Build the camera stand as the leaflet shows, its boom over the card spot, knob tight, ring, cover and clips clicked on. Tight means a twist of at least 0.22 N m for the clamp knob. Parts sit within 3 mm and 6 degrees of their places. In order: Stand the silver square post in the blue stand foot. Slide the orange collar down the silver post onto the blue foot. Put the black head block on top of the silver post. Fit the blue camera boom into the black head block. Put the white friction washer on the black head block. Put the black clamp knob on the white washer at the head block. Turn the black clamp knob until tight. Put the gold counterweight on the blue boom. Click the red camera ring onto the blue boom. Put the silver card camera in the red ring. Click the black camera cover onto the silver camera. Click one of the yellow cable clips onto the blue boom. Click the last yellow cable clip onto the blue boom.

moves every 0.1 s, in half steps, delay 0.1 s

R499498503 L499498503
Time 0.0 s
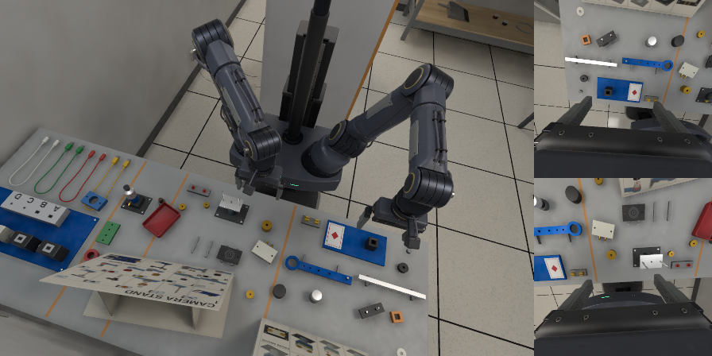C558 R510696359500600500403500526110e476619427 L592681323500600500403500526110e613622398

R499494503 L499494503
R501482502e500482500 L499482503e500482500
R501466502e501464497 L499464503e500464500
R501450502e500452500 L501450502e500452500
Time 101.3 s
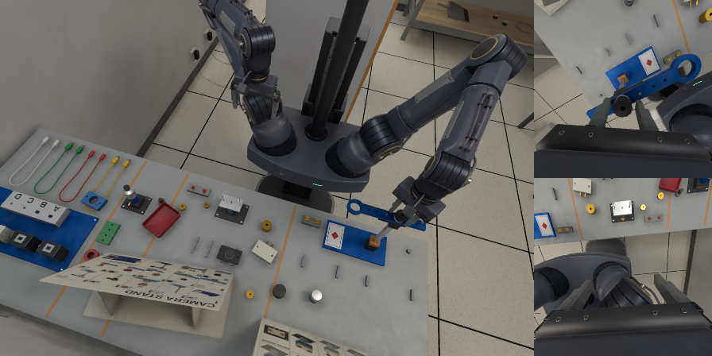C558 R505665411500600500404500529110e473620481 L610686336502600499429502571044e646602401

L500500500500390500500
L500500500498390501500
L500498500498386501500
L501500502498390501500
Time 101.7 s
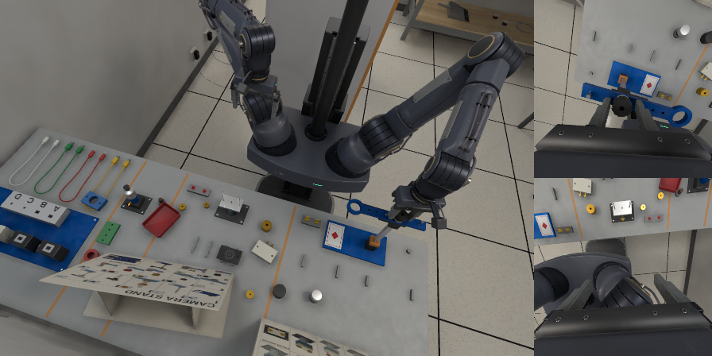C558 R505665411500600500404500529110e473620481 L610686336502600500401501488044e644601402

L501500502498388501500e502502499
L500500500498390501500
L500498500498390501500
L500498500498390501500
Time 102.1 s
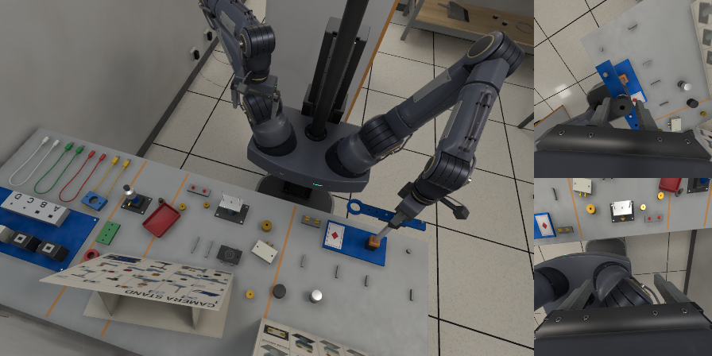C558 R505665411500600500404500529110e473620481 L610686336502600500432501427044e644601402

L499500503498388501500
L500500500498388501500
L500500500498388501500
L500498500498388501500
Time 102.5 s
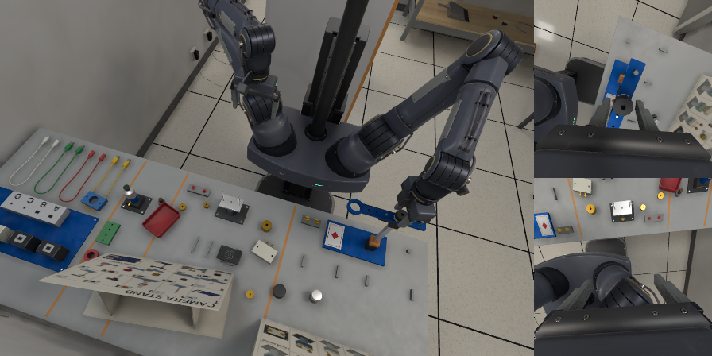C558 R505665411500600500404500529110e473620481 L610686336501600500515499401044e642601402

L501500502498396501500
L501500502500434500500
L501500502500472500500
hold
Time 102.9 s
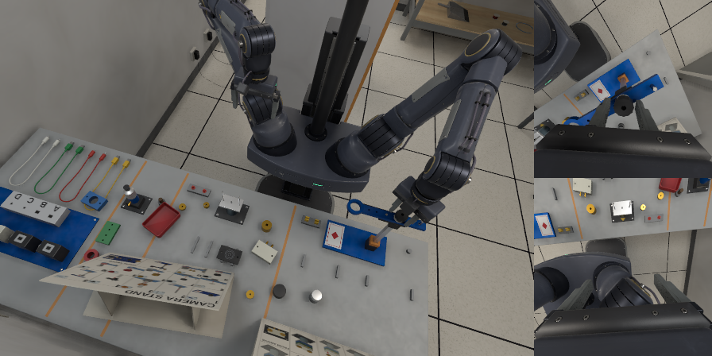C558 R505665411500600500404500529110e473620481 L610686337501600500561499421044e642601402

L500498500500500500476
L500498500500502500500
L500500500
hold
hold
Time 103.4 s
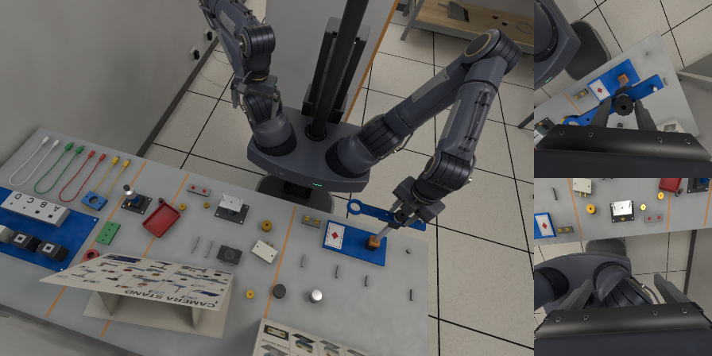C558 R505665411500600500404500529110e473620481 L610686336501600500561499421033e642600402

hold
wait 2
L501500502500544500500
L501500502502588499500
L500500500502610499500e507504497
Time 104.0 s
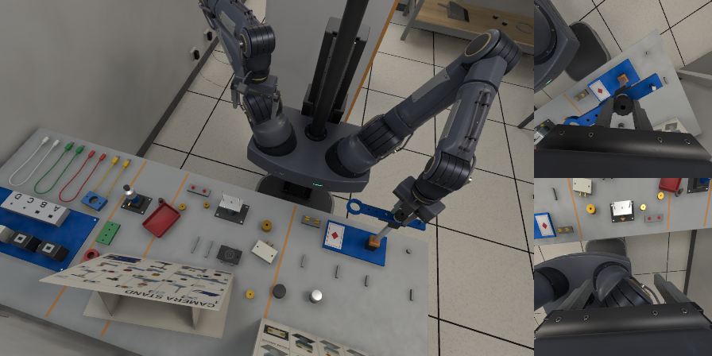C558 R505665411500600500404500529110e473620481 L610686337501600500543499410032e642601402

L500500500502610499500
L500500500500612500500
L500500500500612500500
L500500500502612499500
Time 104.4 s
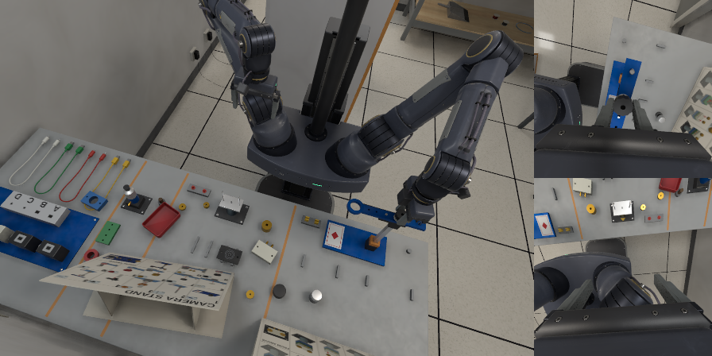C558 R505665411500600500404500529110e473620481 L610686337502600500466500406032e643601402

L500500500502612499500
L499500498503610501500
L500500500501610502500
L498500501501612502500
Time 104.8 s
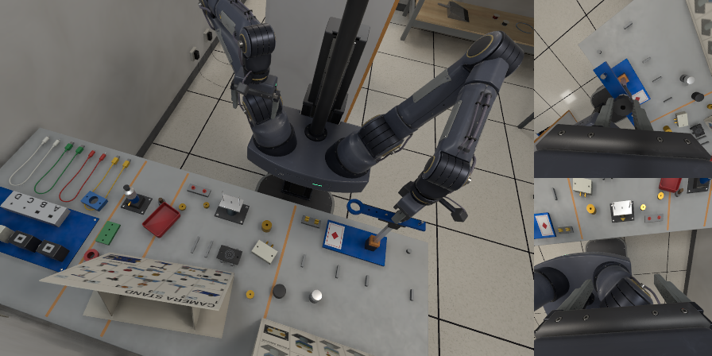C558 R505665411500600500404500529110e473620481 L610686337502600500413502450032e643601402

L498500501500610500500e512506497
L497500499502612499500
L497500499503610501500
L498498501503614501500
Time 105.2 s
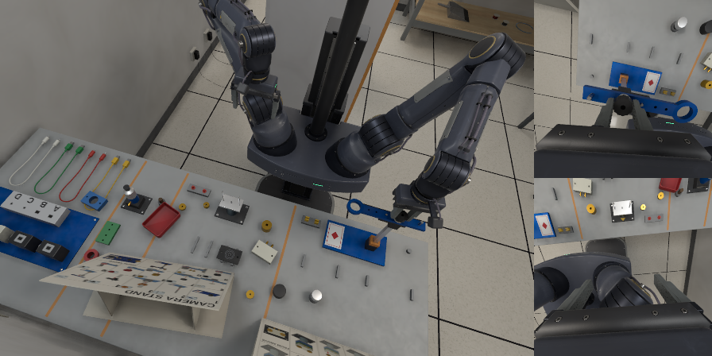C558 R505665411500600500404500529110e473620481 L610686336503600500407502537032e645602401

L496498502501610502500
L496498502501614502500
L496498502503614501500e514506496
L496498502503612501500
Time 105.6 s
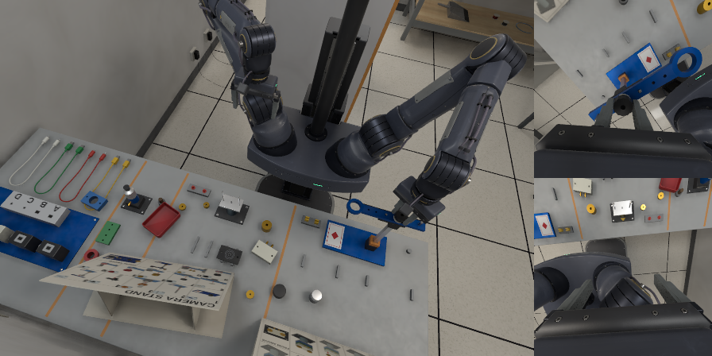C558 R505665411500600500404500529110e473620481 L611686336502600499462502593032e646603401

L496498502503612501500
L496498502503610501500
L497498503503610501500e517510495
L497498503503612501500
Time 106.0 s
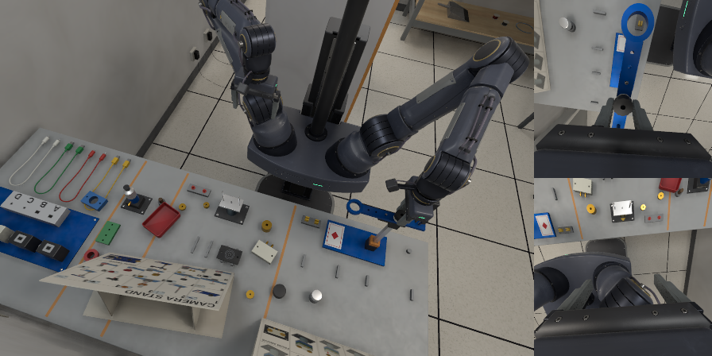C558 R505665411500600500404500529110e473620481 L610686336503600499531500595032e648603400

L497498503503612501500
L497498503503610501500e522514491
L497498503503610501500
L497498503503614501500
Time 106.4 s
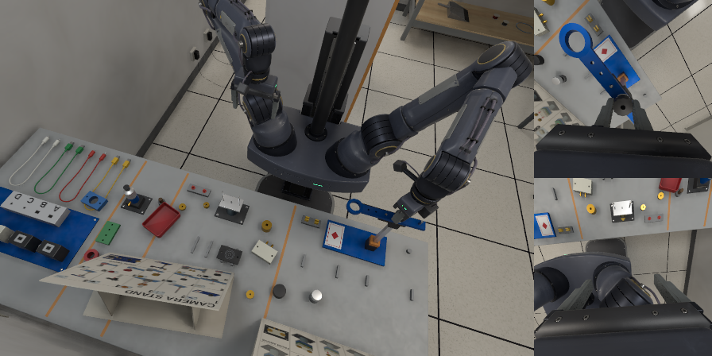C558 R505665411500600500404500529110e473620482 L610686336502600499594498535032e653607398

L499498503503606501500e532524484
L499498503503566501500
hold
L498498501500504500500
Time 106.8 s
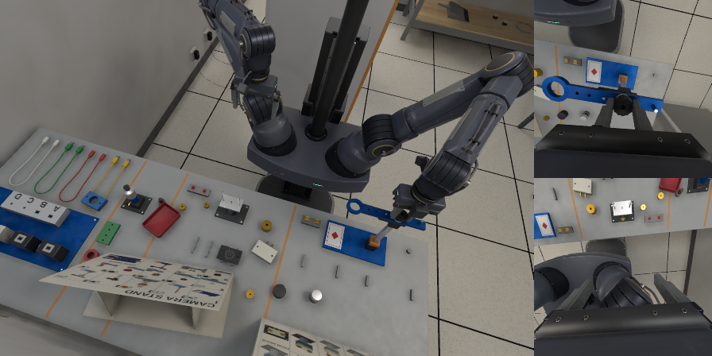C558 R505665411500600500404500529110e473620482 L610686336502600500597498476032e657610396

hold
L498498501500500500514
L498498501501500502512
hold
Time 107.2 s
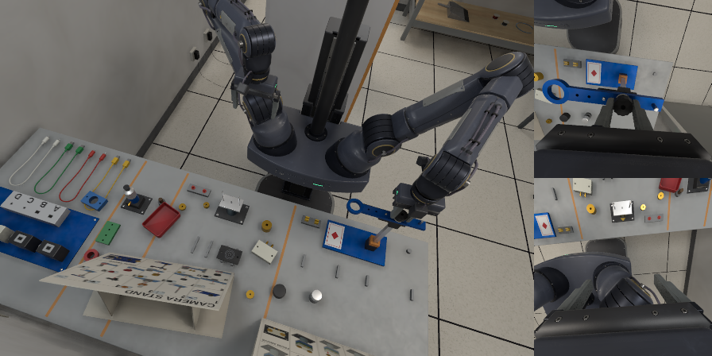C558 R505665411500600500404500529110e473620482 L610686336502600499597498475032e657610396

hold
hold
L501500502
hold
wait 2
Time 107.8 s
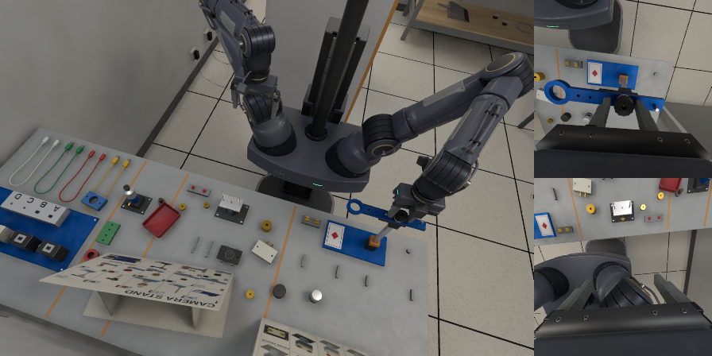C558 R505665411500600500404500529110e473620482 L610686336501600500597499475044e657610396

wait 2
L500498500499456498500
L500498500497410499500
L498500501498392501500e474482515
L501500502498388501500
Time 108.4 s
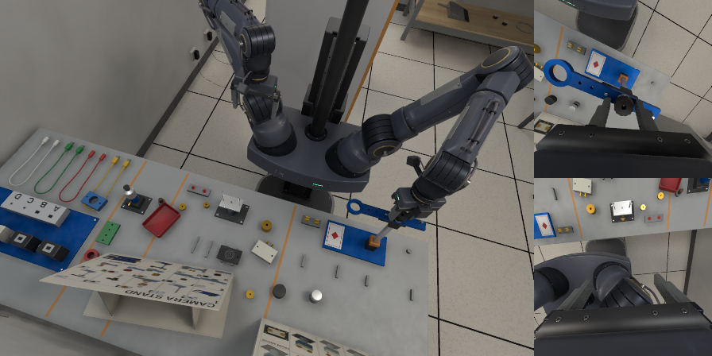C558 R505665411500600500404500530110e473620481 L610686336502600500597499525044e653607398

L500498500498388501500
L500498500498390501500
L498500501498388501500
L501500502498390501500
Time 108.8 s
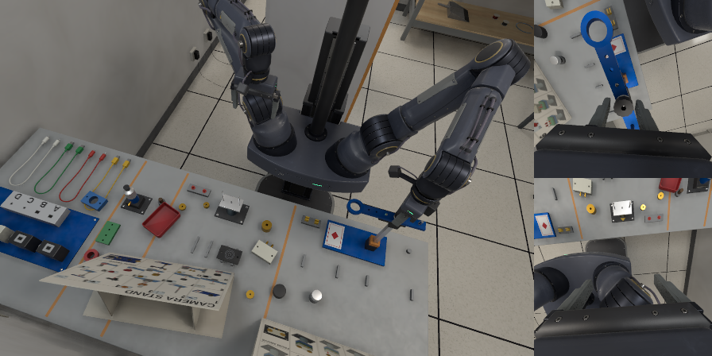C558 R505665411500600500404500529110e473620481 L610686336501600499557500582044e649605400

L501500502498390501500
L500500500500388500500e494496501
L500500500500388500500
L500498500498390501500
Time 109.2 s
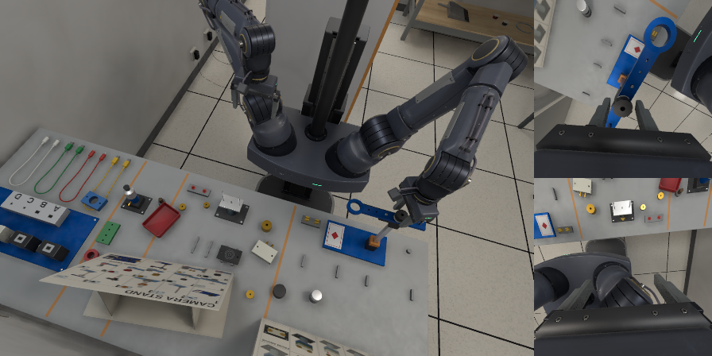C558 R505665411500600500404500529110e473620481 L610686336502600500472501596044e647603401

L501498502498388501500
L501500502498388501500
L500500500498388501500
L500500500498390501500
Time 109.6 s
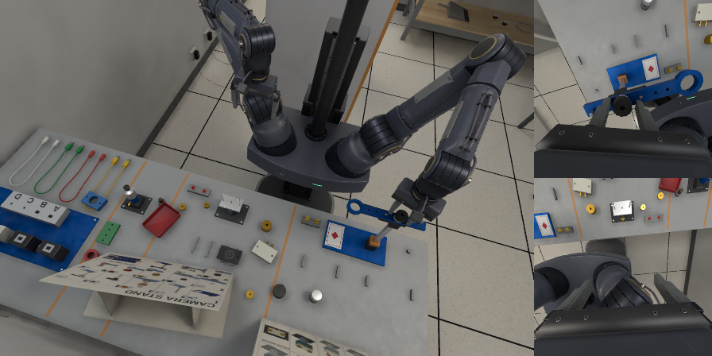C558 R505665411500600500404500529110e473620481 L610686336501600499412502547044e645602402

L500500500498388501500
L501500502500390500500
L499498503500388500500
L500498500498390501500
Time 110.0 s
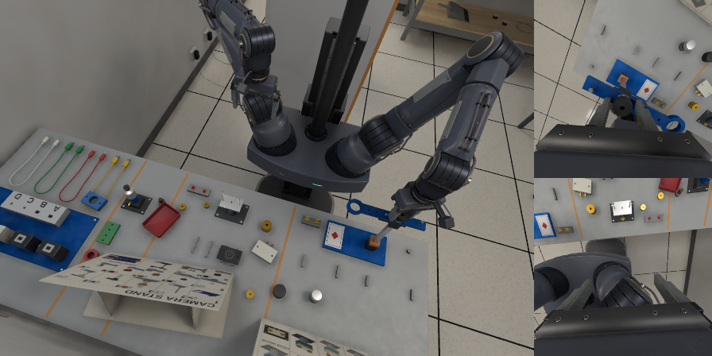C558 R505665411500600500404500529110e473620481 L610686337502600500402502478044e644602402

L500500500498388501500
L500500500498390501500
L500498500498388501500
L500498500498390501500
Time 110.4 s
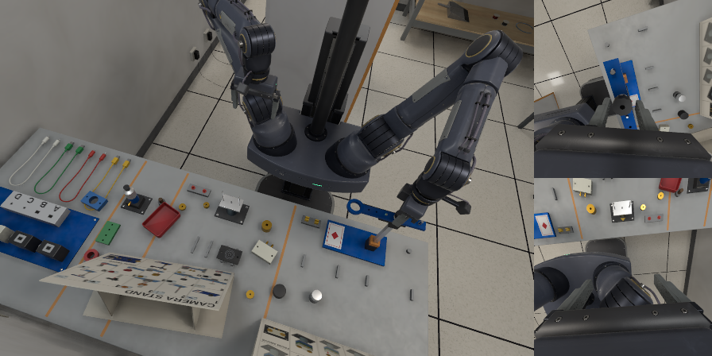C558 R505665411500600500404500529110e473620481 L610686336501600500458501409044e642601402

L500500500498390501500e504500500
L501500502498388501500
L501500502498388501500
L501500502498398501500
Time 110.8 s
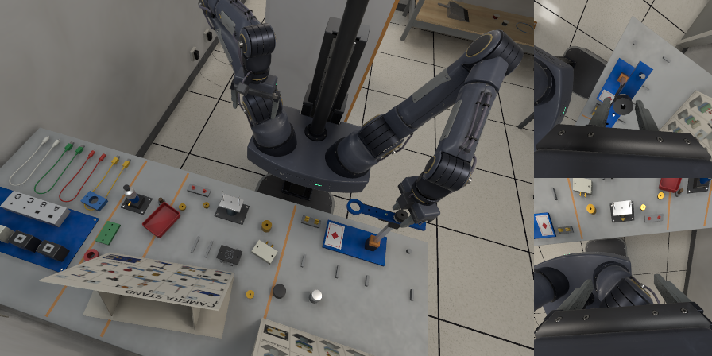C558 R505665411500600500404500529110e473620481 L610686336501600500526499403044e643601402

L498500501499434498500
L500500500500474500500
hold
L501498502500500500476
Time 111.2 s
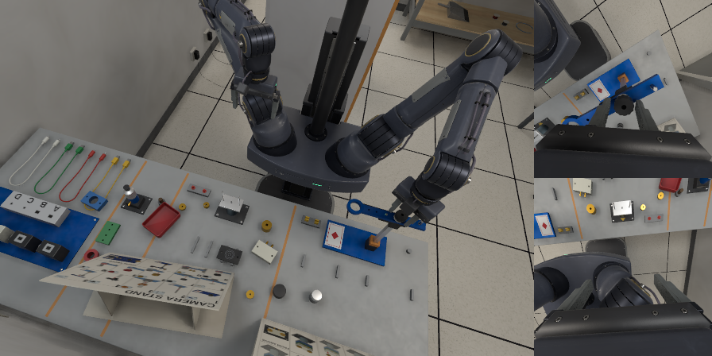C558 R505665411500600500404500529110e473620481 L610686336501600500561499421044e642601402

L501498502
hold
hold
L500500500
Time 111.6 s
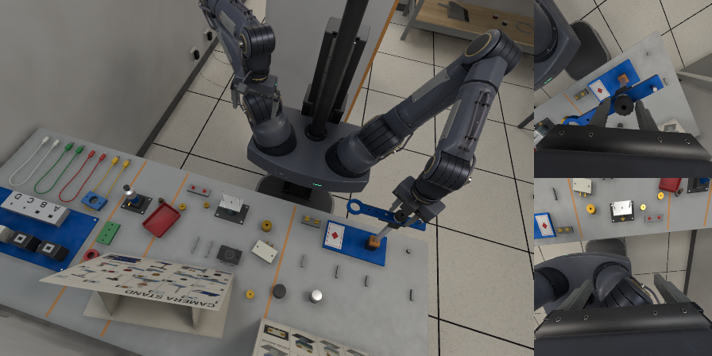C558 R505665411500600500404500529110e473620481 L610686336501600500561499421034e642601402

hold
hold
hold
L500500500500542500500
L500500500500584500500
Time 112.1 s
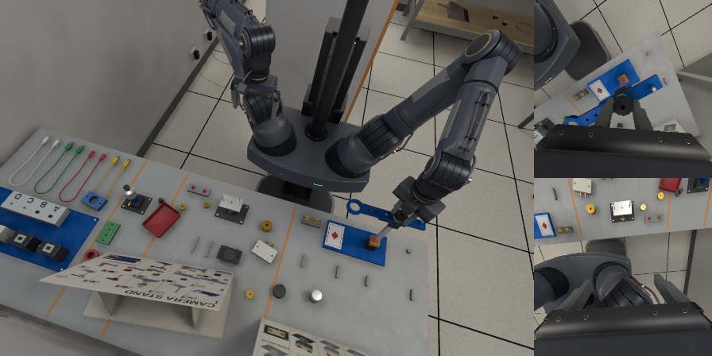C558 R505665411500600500404500529110e473620481 L610686336502600500552499415033e642601402

L500500500502602499500
L498500501502604499500
L498500501502606499500
L500500500501604502500
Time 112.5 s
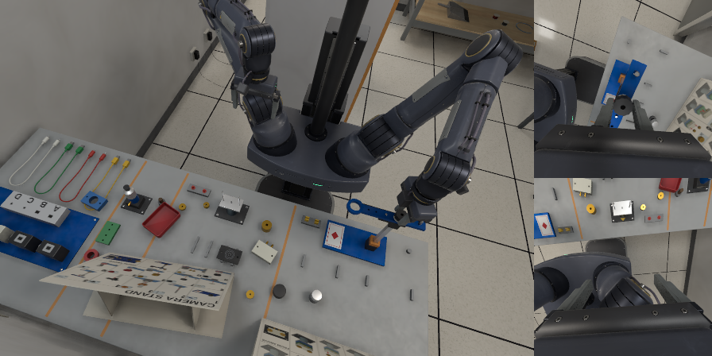C558 R505665411500600500404500529110e473620481 L610686336502600500480500402033e642601402

L500500500501604502500e510504498
L500500500500604500500
L498500501502608499500
L498500501503606501500
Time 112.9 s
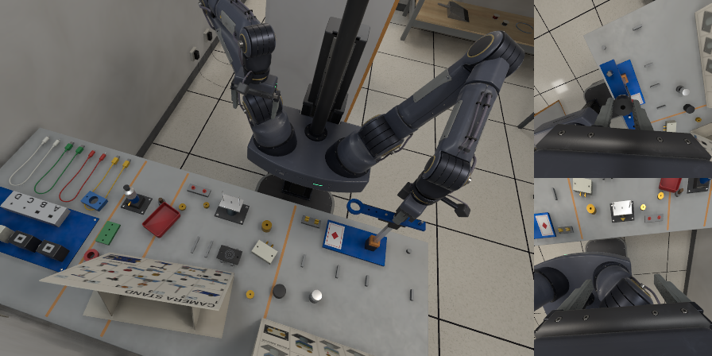C558 R505665411500600500404500529110e473619482 L610686337502600500419502442033e644601402

L498500501501606502500
L498500501501606502500
L498500501501606502500
L497500499503606501500
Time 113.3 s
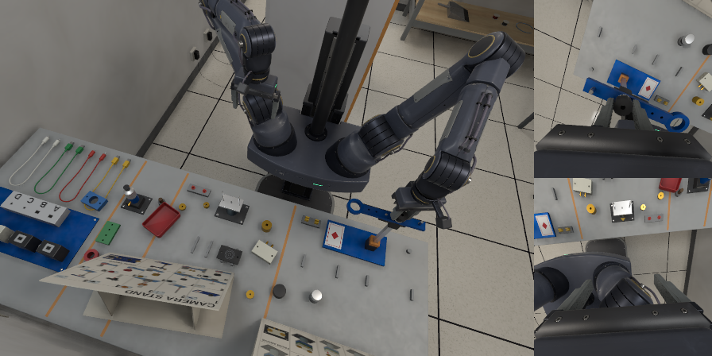C558 R505665411500600500404500529110e473619482 L610686337502600500401502515033e644601402

L497498499503604501500e509506496
L496498502501606502500
L496498502501606502500
L496498502501606502500
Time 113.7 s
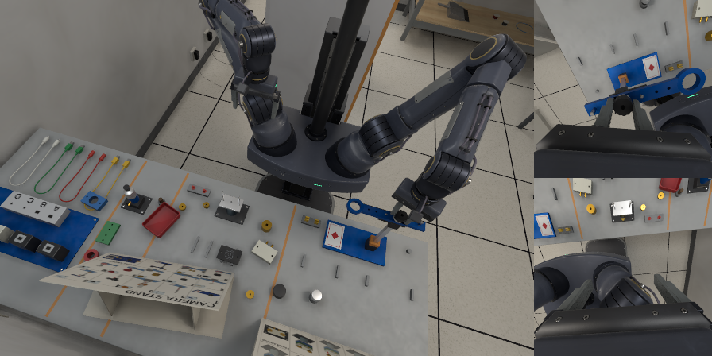C558 R505665411500600500404500529110e473620481 L610686336502600499438502578033e646603401

L496498502503606501500
L496498502503600501500
L496498502503566501500
L499498503500528500500
